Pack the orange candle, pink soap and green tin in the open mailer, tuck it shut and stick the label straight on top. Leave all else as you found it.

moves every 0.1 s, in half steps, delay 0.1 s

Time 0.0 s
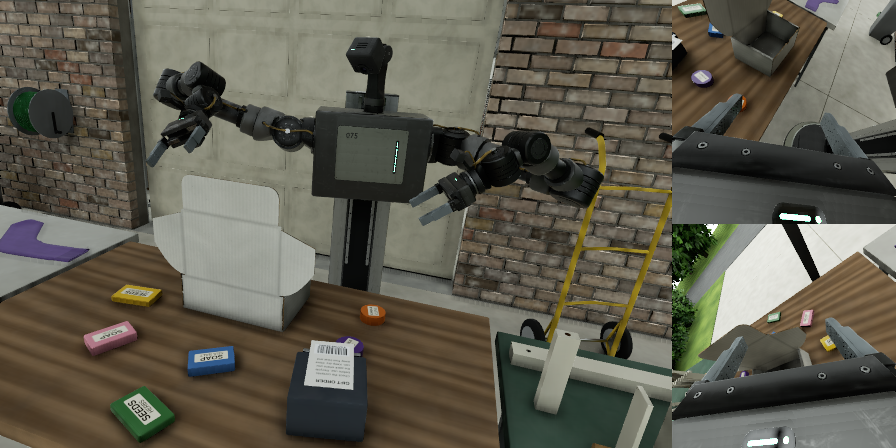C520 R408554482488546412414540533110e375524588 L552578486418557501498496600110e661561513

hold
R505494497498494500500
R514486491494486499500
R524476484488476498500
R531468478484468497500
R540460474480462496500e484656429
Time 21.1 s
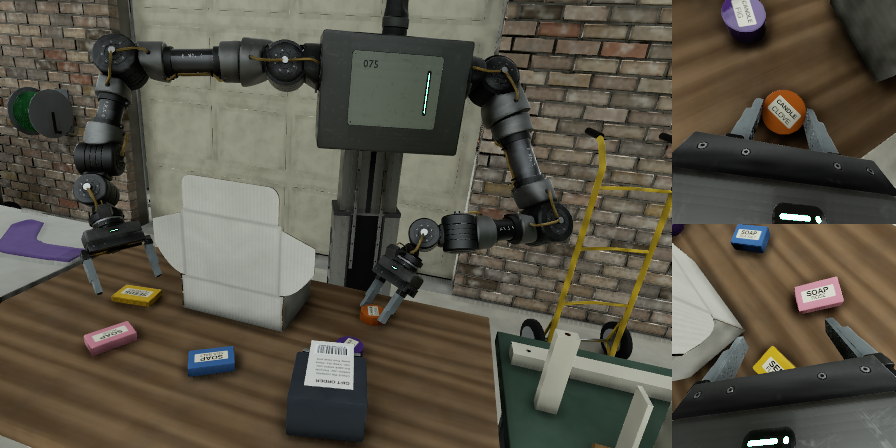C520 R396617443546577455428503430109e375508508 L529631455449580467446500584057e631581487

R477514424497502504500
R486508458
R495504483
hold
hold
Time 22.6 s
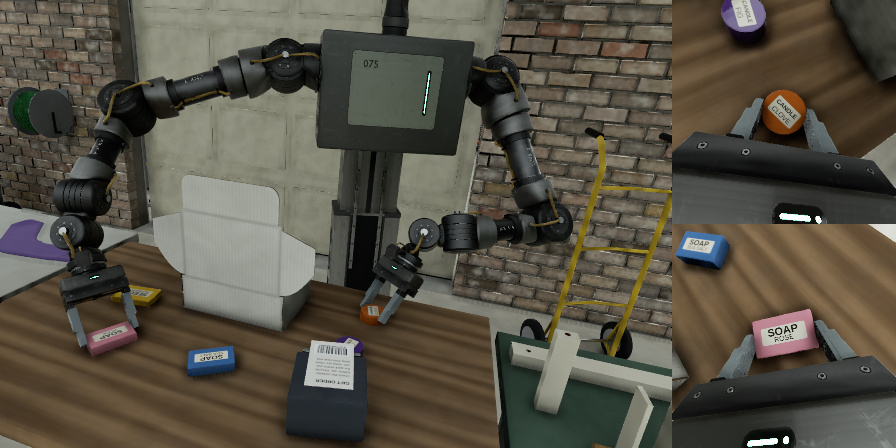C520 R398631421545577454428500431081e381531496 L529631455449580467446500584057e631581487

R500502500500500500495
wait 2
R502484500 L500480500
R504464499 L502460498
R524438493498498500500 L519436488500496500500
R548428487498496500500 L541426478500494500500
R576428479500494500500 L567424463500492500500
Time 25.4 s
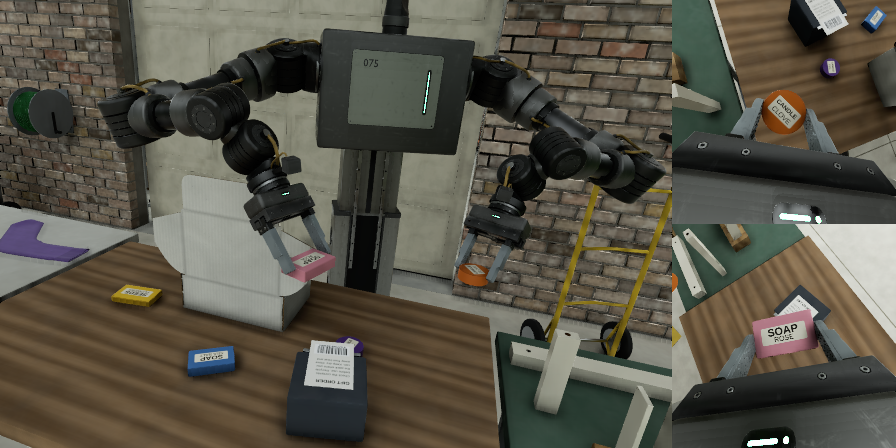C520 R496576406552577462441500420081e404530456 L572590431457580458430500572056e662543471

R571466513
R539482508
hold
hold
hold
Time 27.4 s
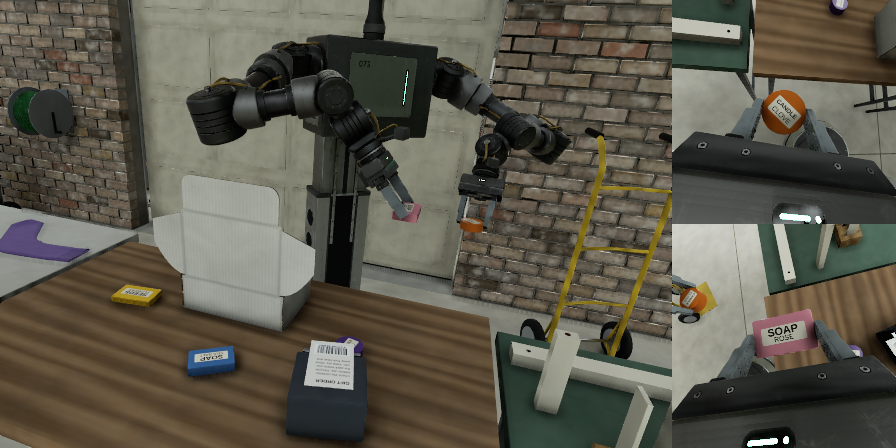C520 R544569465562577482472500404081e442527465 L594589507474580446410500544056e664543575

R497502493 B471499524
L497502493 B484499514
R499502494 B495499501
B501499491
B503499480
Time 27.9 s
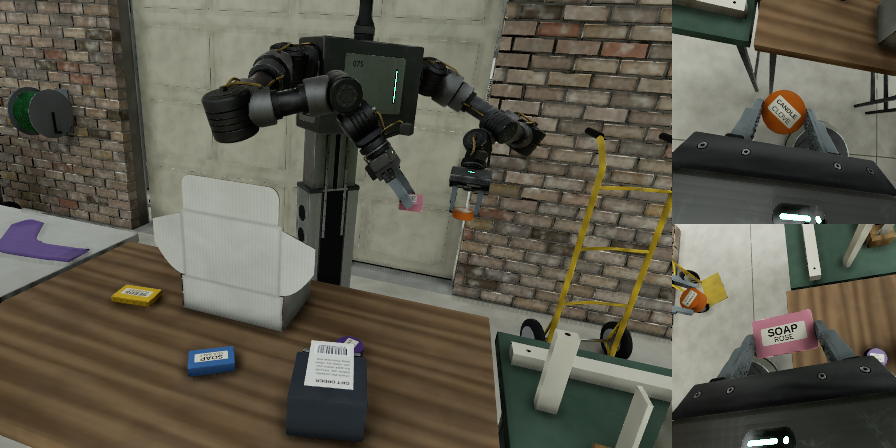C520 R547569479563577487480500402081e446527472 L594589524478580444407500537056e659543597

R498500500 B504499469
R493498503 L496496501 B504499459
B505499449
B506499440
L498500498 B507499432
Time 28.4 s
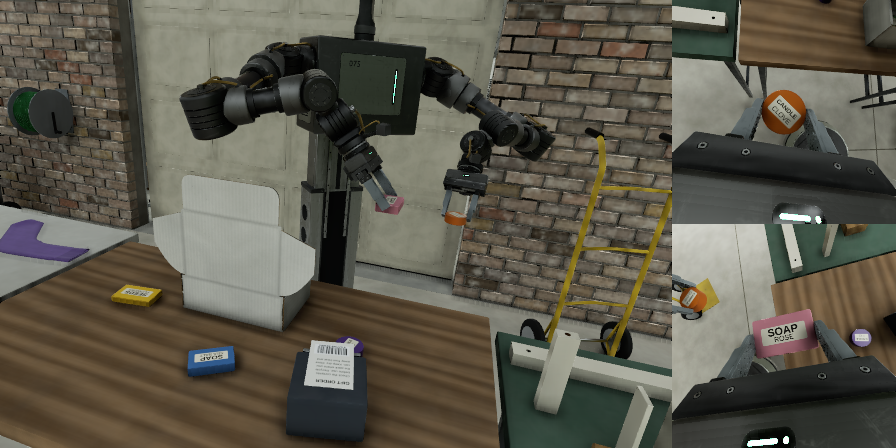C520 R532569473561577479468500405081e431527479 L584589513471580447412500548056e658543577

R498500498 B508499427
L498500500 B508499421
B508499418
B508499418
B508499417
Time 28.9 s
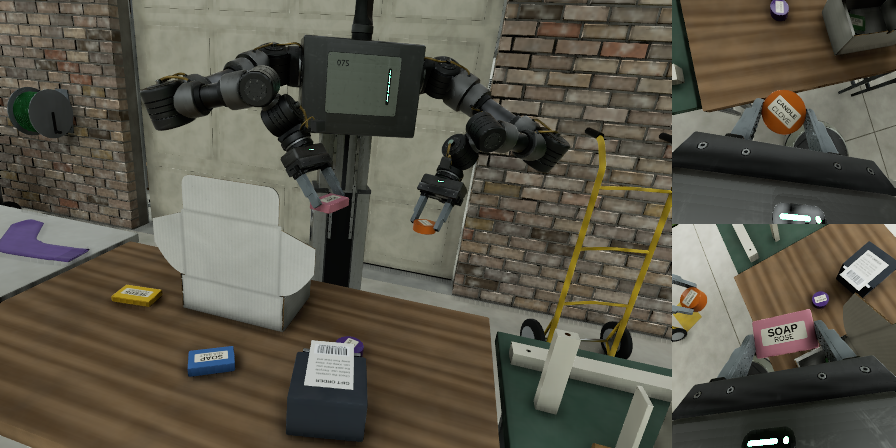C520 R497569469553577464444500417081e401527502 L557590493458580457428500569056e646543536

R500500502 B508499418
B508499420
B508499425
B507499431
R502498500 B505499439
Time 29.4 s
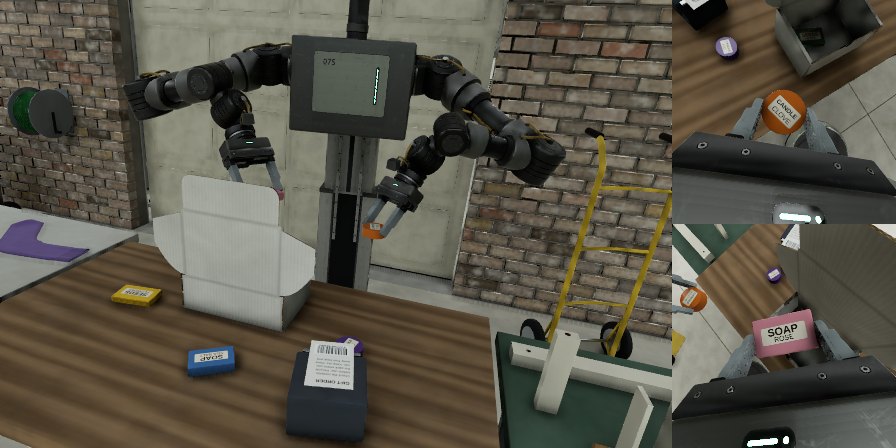C520 R459569475541577450423500437081e377527535 L524590481448580470451500587056e621543497

B504499447
R504498501 B504499457
L504498501 B503499466
R502500498 B502499479
B501499489
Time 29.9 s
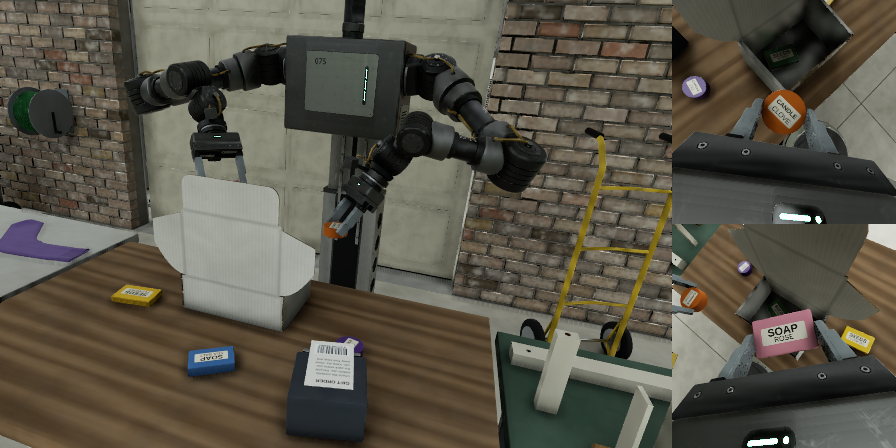C520 R438569484531577444413500451081e367527557 L503589479444580480467500594056e601543477

R504498499 L504500501
hold
hold
hold
hold
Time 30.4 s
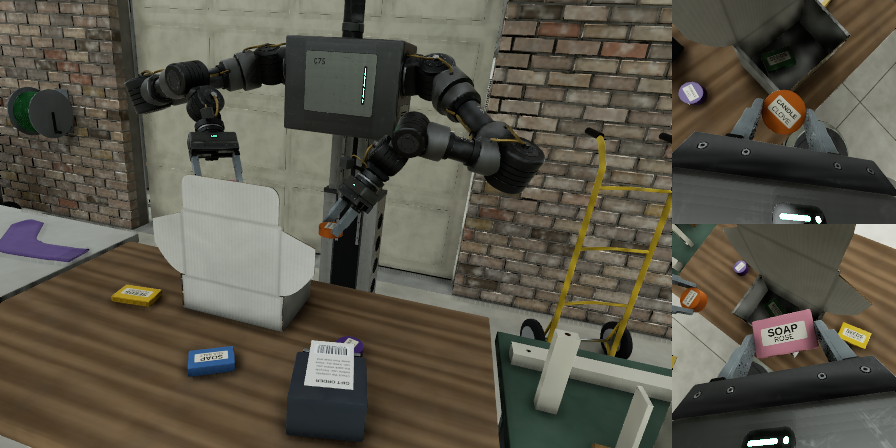C520 R436569485530577444412500453081e367527559 L501590478443580481469500595056e600543476

L476506495500502500500 B500500500
L451512490500506500500
L422520484500510500500
L404524480500512500500
L394526478500514500500
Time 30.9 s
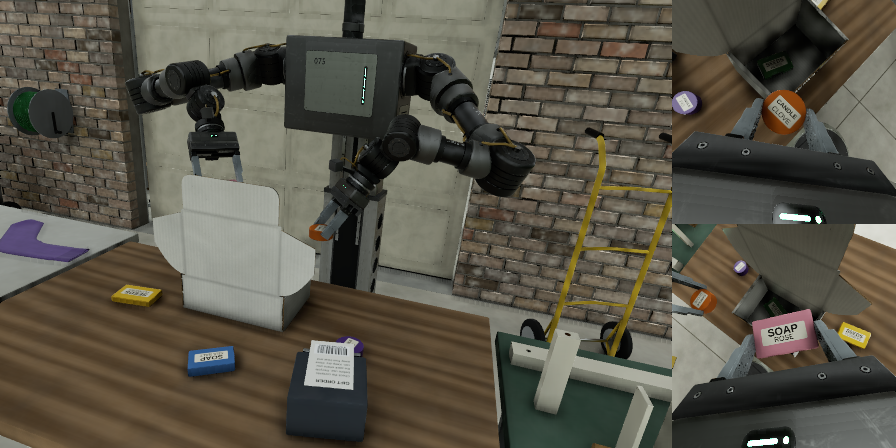C520 R436569485530577443412500453081e367527559 L494592477443580483472500596056e593546474

L392526478500514500500
L394526478500514502500
L394526478500512502500
L394526478498512502500
L392526478498512500500
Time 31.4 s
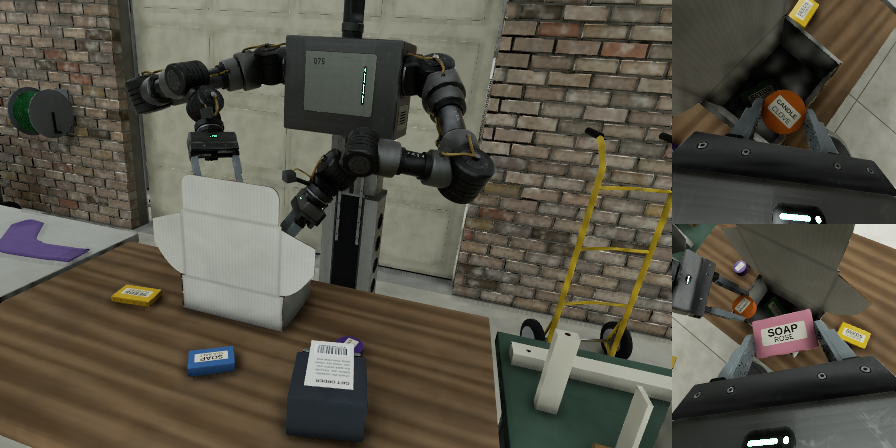C520 R436569485530577444412500453081e367527559 L469598472441580490482500598056e571550473

L394526478498514500500
L396524479500514500500
L412522482500510502500
L431516486500508502500
L463510492
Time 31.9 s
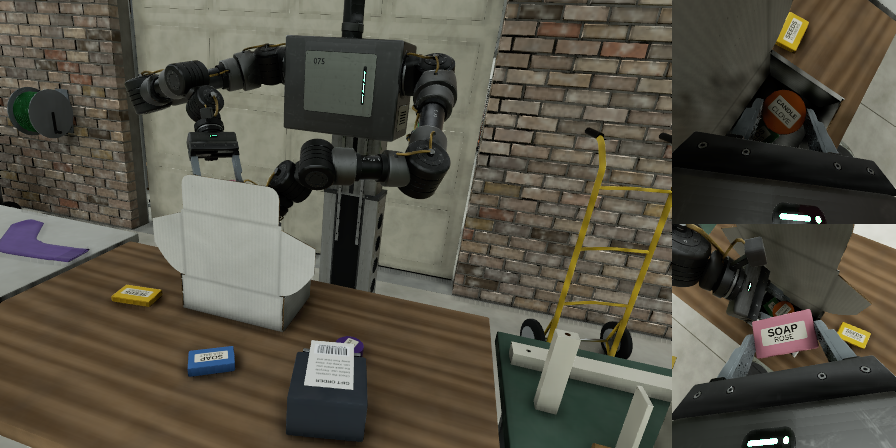C520 R436569485530577444412500453081e367527559 L445604467440580496493500600056e548549475

L485502495
hold
hold
hold
L500526500
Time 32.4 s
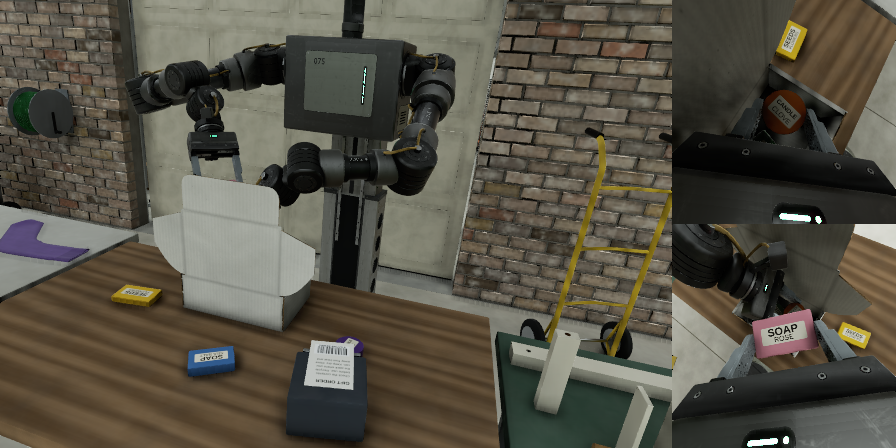C520 R436569485530577443412500453081e367527559 L440606466440580497495500600056e543548476

L500556502
L502590502
L502602502
L502592500
L502572502
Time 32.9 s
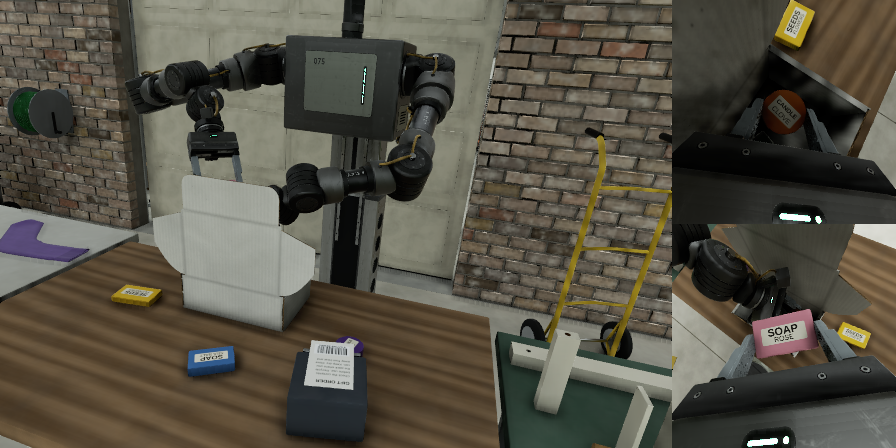C520 R436569485530577444412500453081e367527559 L440617466440580497495500600056e542554480

L500544500
L500524500500500500516
L500508500
hold
hold
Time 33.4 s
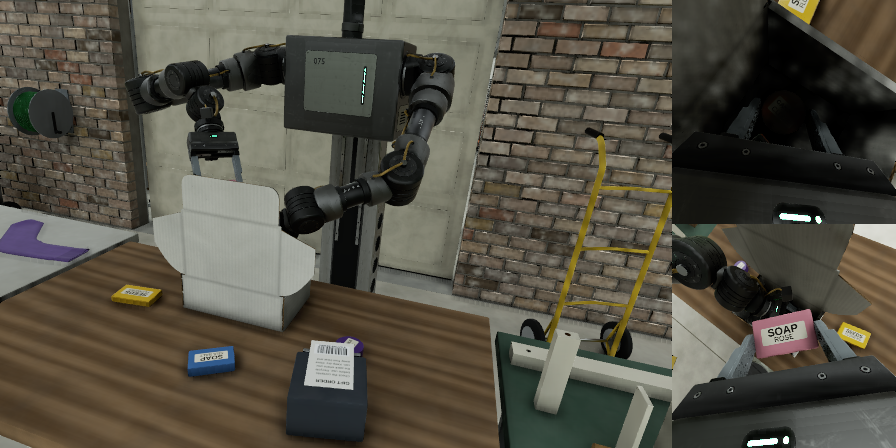C520 R436569485530577443412500453081e367527559 L440630466440580497495500600070e540557483

hold
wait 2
L500472500
L500442500
L500406500
L504390501500502500497
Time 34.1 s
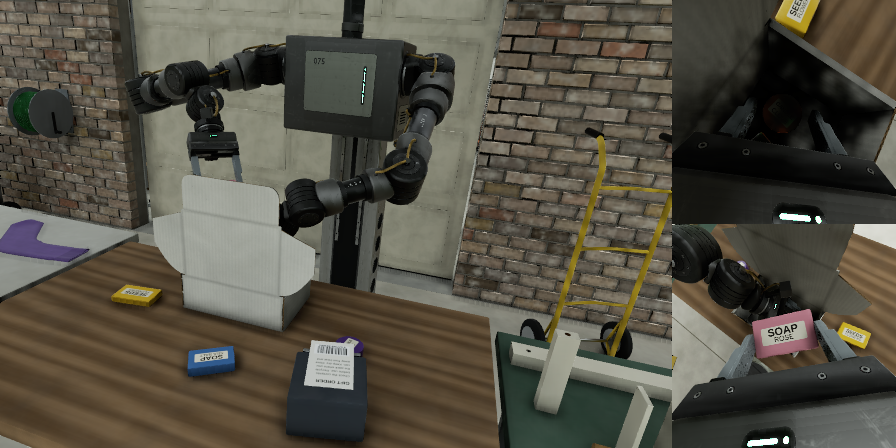C520 R436569485530577444412500453081e367527559 L440624466440580497495500600072e541556482

L518382500498506502500e534460464
L537386497495514505500
L566402497492520509494
R504502499500498500500 L586414497492526511490
R515520487500490500500 L599424496492528509500
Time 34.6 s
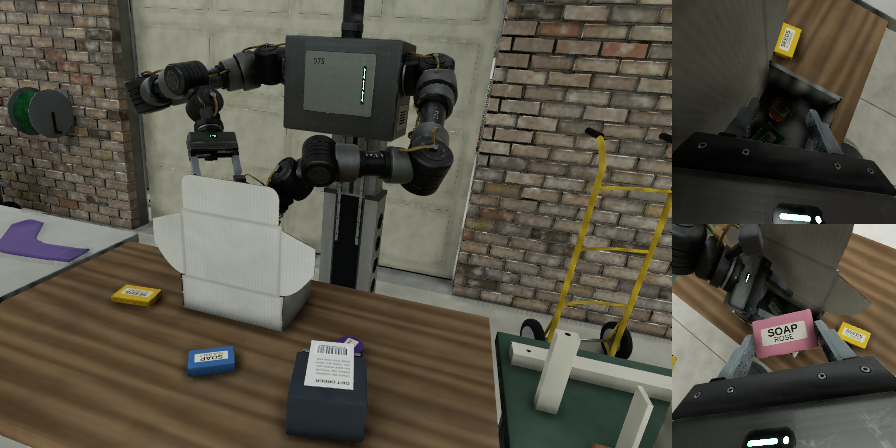C520 R436569485530577443412500453081e367527559 L448599465437577499504504600060e551547473

R528540475500480500500 L602426492493526505493
R543566460500470500500 L600432488496522501500
R551580449498462500500 L602434480498516498494
R556590444498456500500 L601440468499512496500
R558594445500454500500 L600444451499508494496
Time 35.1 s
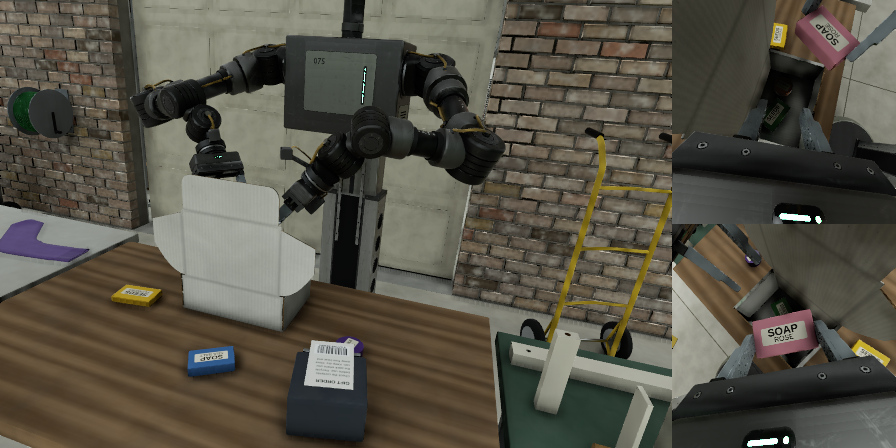C520 R444582477542577451424500435081e372535555 L471582462436576506520509598046e574538467

R560594445500454500500 L591454433501504494500
R558590447498456500500 L583464417503502495500
R549576453498464500500 L569482404505504495500
R536558465498472500500 L557496402508506491500
R519532479500484502500 L536512414510510492500e465448481
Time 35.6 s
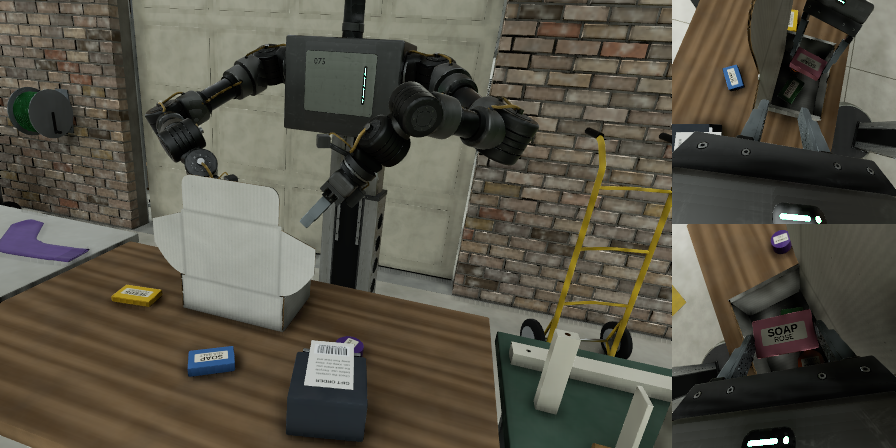C520 R457603465556576468450500414081e387543542 L491574444439579510524507597042e587526465

L518520434510512492497e447446479
R500500500 L506516462
L501506484
L502500498500500498500
L502500500
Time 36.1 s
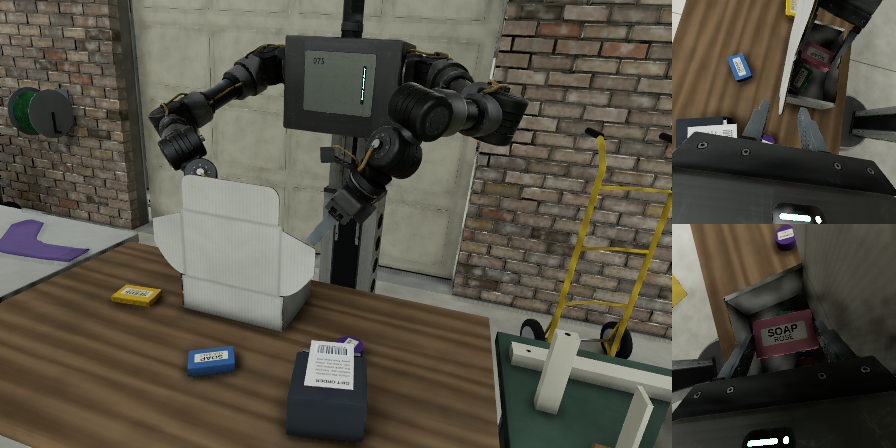C520 R458606463557577471454500411081e392543538 L494577433443581518530500595039e579517462

hold
hold
hold
hold
hold
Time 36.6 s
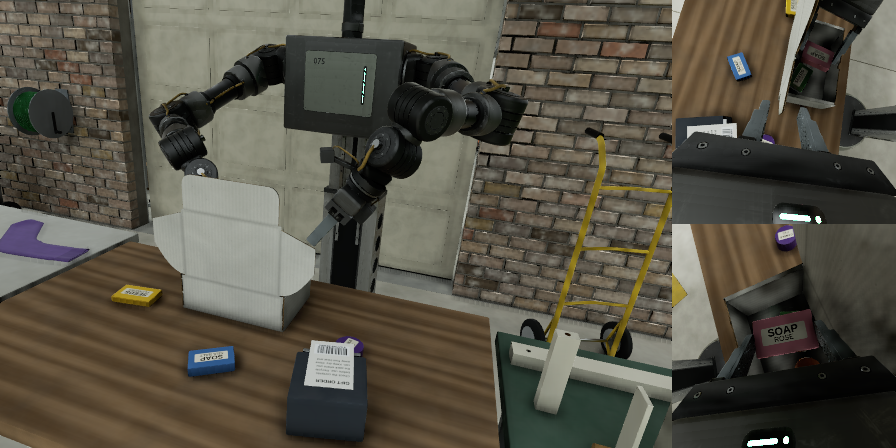C520 R459605463557577471454500411081e392543538 L494577433444581518530500595039e579517461

hold
R500524500
R502552500500498498500
R502582500
R500590498
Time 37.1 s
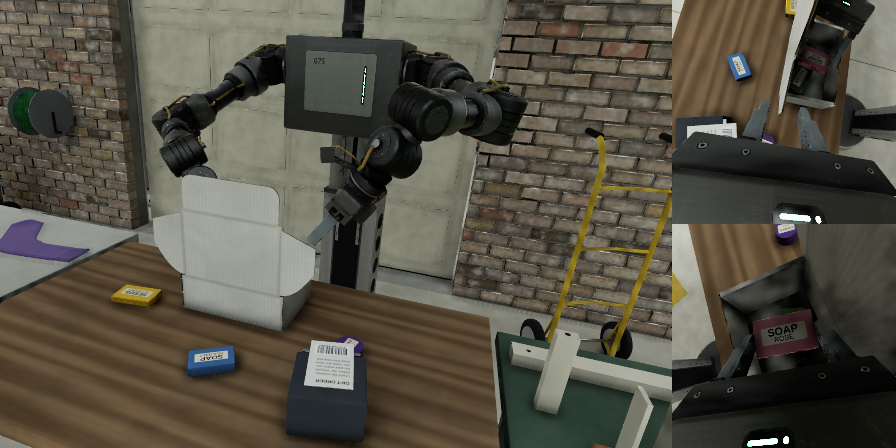C520 R459611463558577471455501411081e393545538 L494577433444581518530500595039e579517461

R500578500
R500554500
R502530502
R500518500498502500515
hold
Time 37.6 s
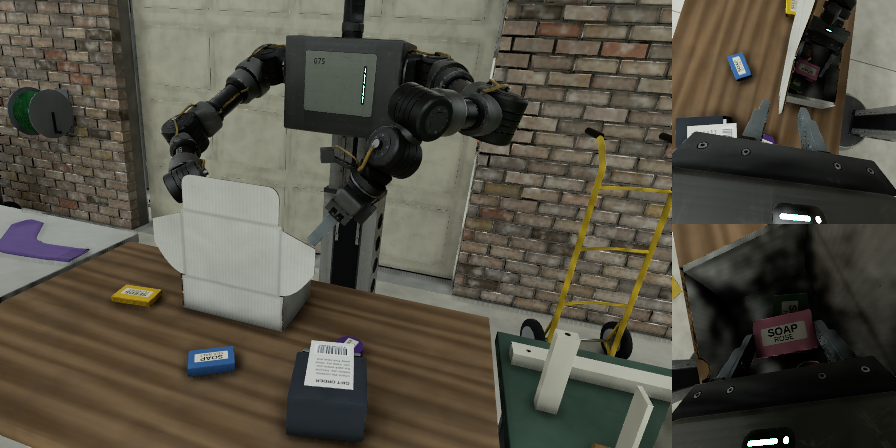C520 R459626463558576471455500411081e399551538 L495577433444581518530500595039e579517461

R500502502500500500500
hold
R500498500
hold
hold
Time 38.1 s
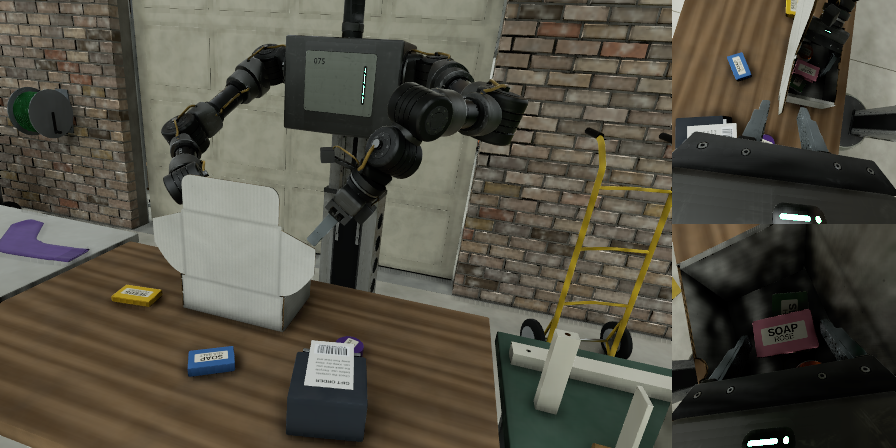C520 R459626463558576471455500411096e399551538 L495577433444581518530500595039e579517461

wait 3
R500472502
R500444502
R496408501
R493390505500500500493
R479384514500498500500
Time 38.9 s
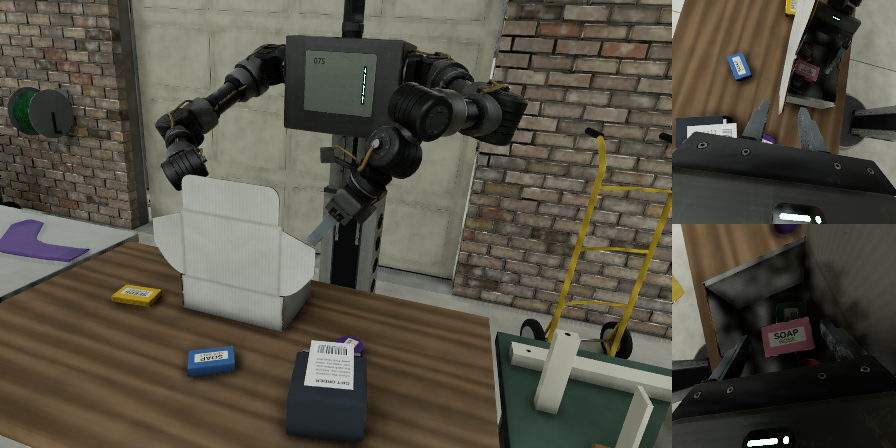C520 R459615463558576471455500411096e395548538 L495577433444581518530500595039e579517461

R465386523498494500484
R446396532498492500500
R435400536498492500487
R428406532500492500500
R422406523500490500487
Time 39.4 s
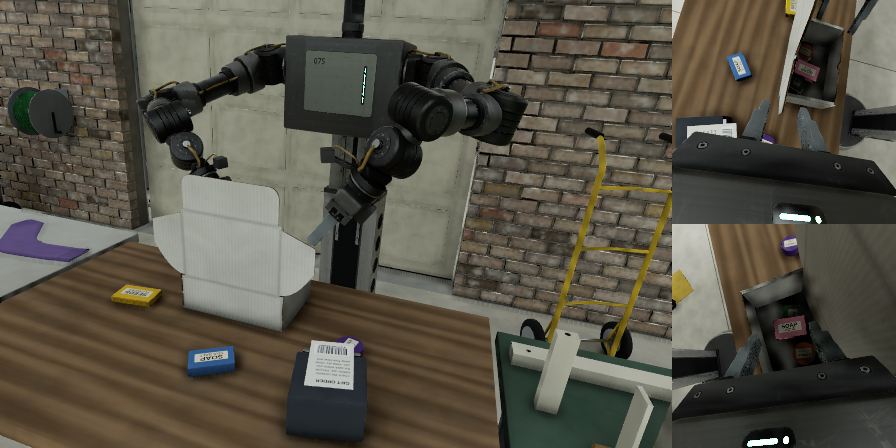C520 R448590469558576472458498409068e382535543 L494577433444581518530500595039e579517461

R416412509500490500500
R411420496502492500489
R402440480504494501500
R396462468506494501496e501426476
R392496459507492504500e523426458
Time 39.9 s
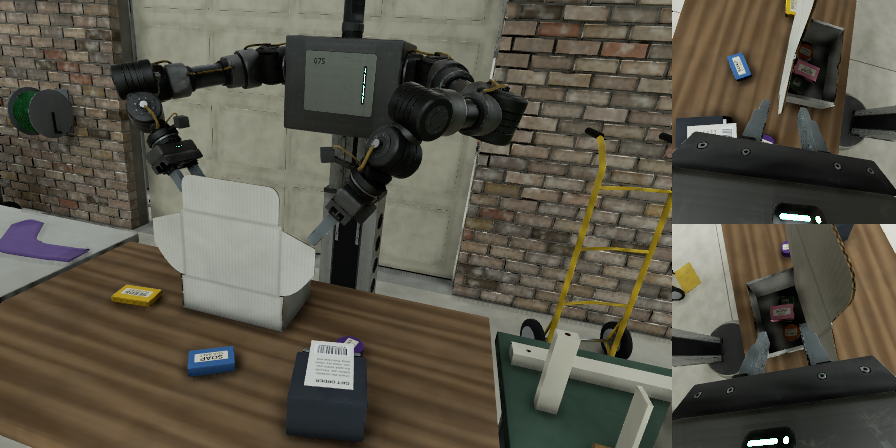C520 R427572469560577476464499407040e373520546 L495577433444581518530500595039e579517461

R395518454505492507500e536424442
R412534459502492511500e547444440
R433532468500492510500e550462447
R462522484
R483512492
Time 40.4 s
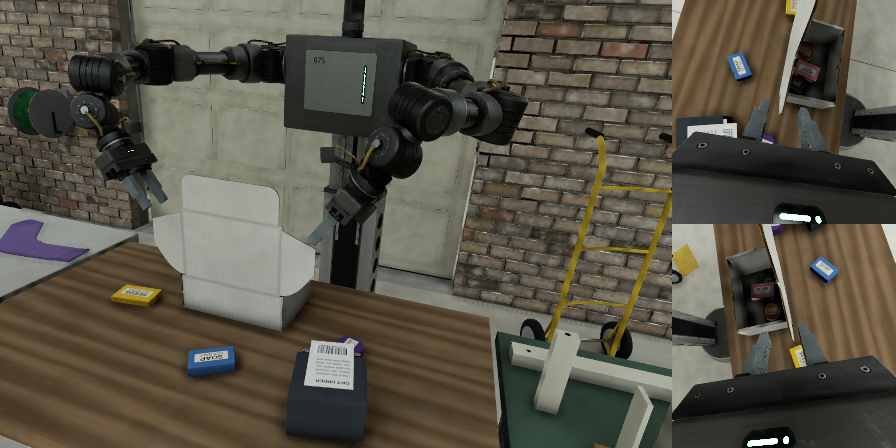C520 R407576461557580483470501405040e381505535 L495577433444581518530500595039e579516461

R496502499500500502500
hold
hold
R522528494500500500491 L484528507498500500491
R539554490500500500480 L467556514498500500481
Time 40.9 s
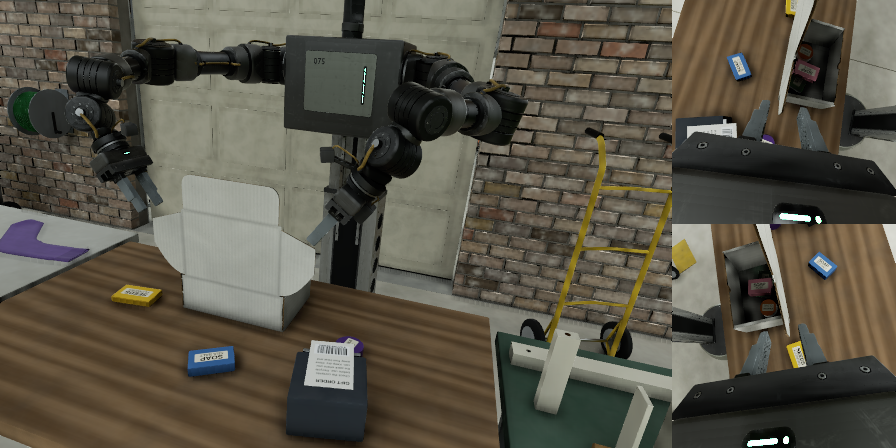C520 R406577460556581483471500404040e383505533 L494577433444581518530500595039e579517461

R552572486 L454574517
R544566485 L454566513
R533546490 L467544510
R517524495500500502480 L482522507500498502480
R506506499 L496506501
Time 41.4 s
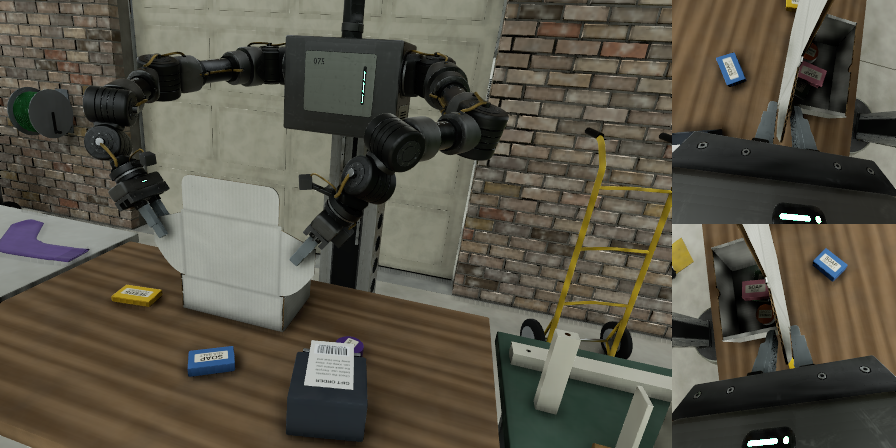C520 R415590457557581483471500404013e388514530 L485590436444581518530500595014e572524462

R504502501 L498502502500500500500
hold
hold
hold
R504502503500508500500 L499500504500490500500
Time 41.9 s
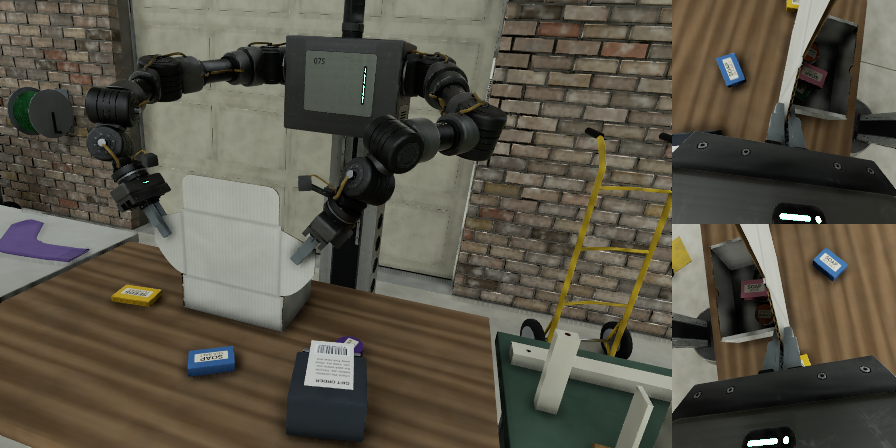C520 R416591458556581483471500404002e388514530 L485591436444581518530500595002e571525463

R503500505500518500500 L501500506500480500500
R504500509500530500500 L502500511500470500500
R506500509500538498500 L501500513500464500500
R508500512500542498500 L501500513500458500500
R508500512500542498500 L500500512500456500500
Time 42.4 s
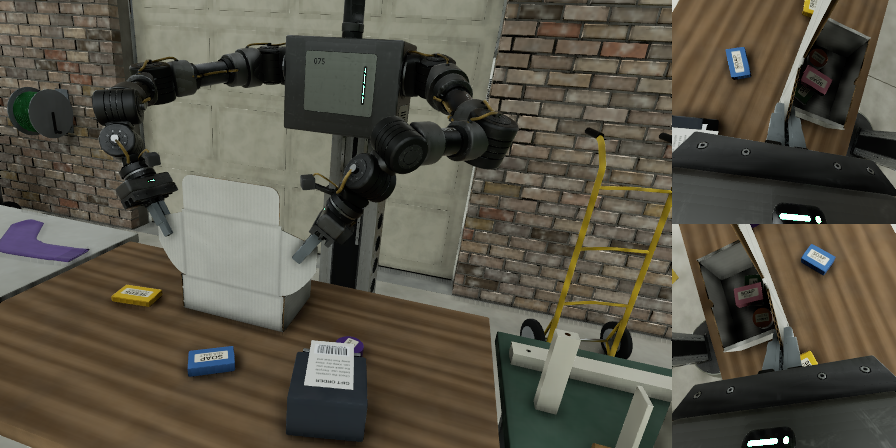C520 R416591459551581472452500412002e380518538 L486591438442581506510501599002e578529464

R508500510500542498500 L498500512500456500500
R508500510500542498500 L497500514500458502500
R511500508500544498500 L497498514500458502500
R511500508500544498500 L497498514502458502500
R511500508500542498500 L496498511502458500500
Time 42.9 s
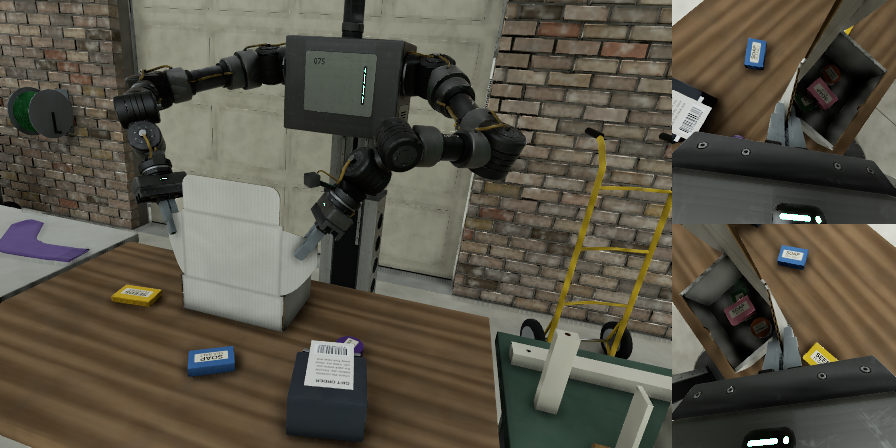C520 R418591461538581456425499434002e372524549 L486591441443581485476501597002e584535467

R511500508500542498500 L494500511500458500500
R511500506498542500500 L492500511500456502500
R511500506500542500500 L494500511500458500500
R511500504500542498500 L492500511502458500500
R511500504500542498500 L492500511502458500500
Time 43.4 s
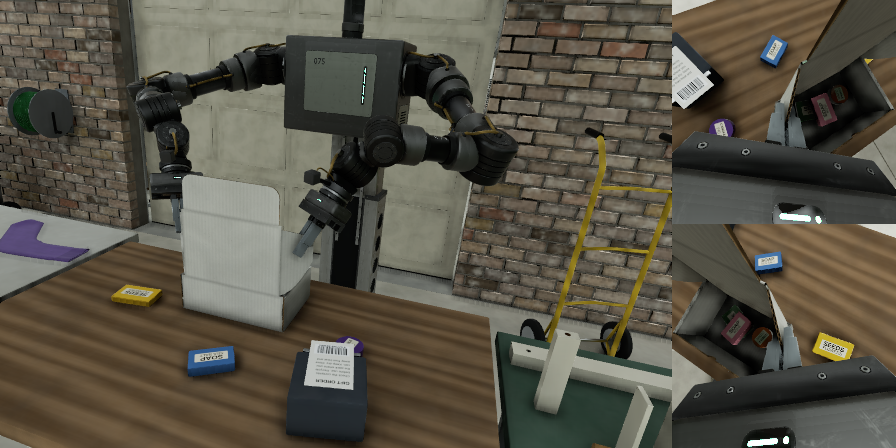C520 R420591463521581445407499463002e371528552 L484590443451581467444500583002e581538468

R513502507500542500500 L493502513500458498500
R514504509500540502500 L493504515498458498500e437490491
R514506511500540502500 L494506517499458496500e425476487
R516508511502540502500 L494508519501458496500e415466486
R516510511504542503500 L492510519503460496500e408458489
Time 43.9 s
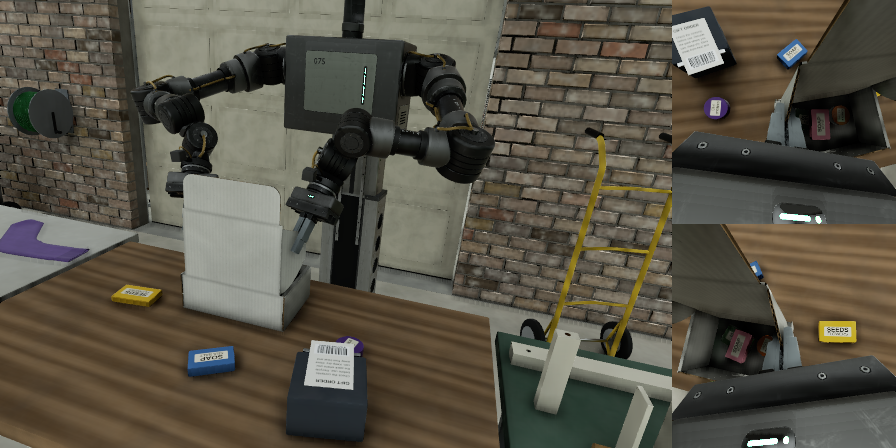C520 R424591465501580440400499497002e375531549 L482591446465580451419501559002e569537467

R516512511504540501500 L492512519503460496500e401430486
R516514511504540499500e548496447 L492514519504460499500e397408487
R516518513505538497500e548486447 L494518521506460499500e398406491
R516526520503530495500e538484457 L498526528506468501500e418434503
R517534528501522494500e524488474 L503534535505478503500e437464507
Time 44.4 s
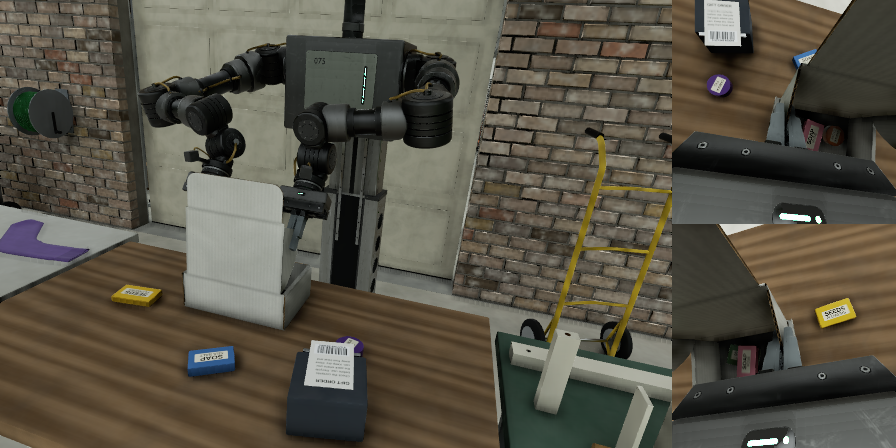C520 R427591467482579441405500530002e385531538 L481591450482578441404499529002e546521464

R515540534503510495500e506490489 L506540538507490504500e464484507
R510542531505502495500e496490497 L508542532508498502500e481488504
R507542526507496495500e490500508 L508542528508504502500e491490502
R505542524507494497500e489510514 L507542524506506499500e491492502
R504540519 L506540520e494496501
